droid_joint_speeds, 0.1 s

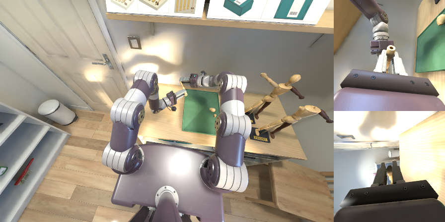R joints 2 63 3 70 -95 -64 -54, 636 -6 216, 27 89 -37, 9 -40 -91, 19. L joints -8 50 29 98 -44 -95 96, 528 -29 214, 62 -78 11, 1 -13 -99, 19. Torso joints 761. Base. Camera 11 10 802, 51 8 -86, 15 -99 0

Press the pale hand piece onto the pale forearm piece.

[0.01, -0.07, 0.04, 0.11, 0.03, 0.00, -0.08, 1.00, 0.00, 0.00, 0.00, 0.00, 0.00, 0.00, 0.00, 1.00, 0.000, 0.000, 0.000, 0.00]
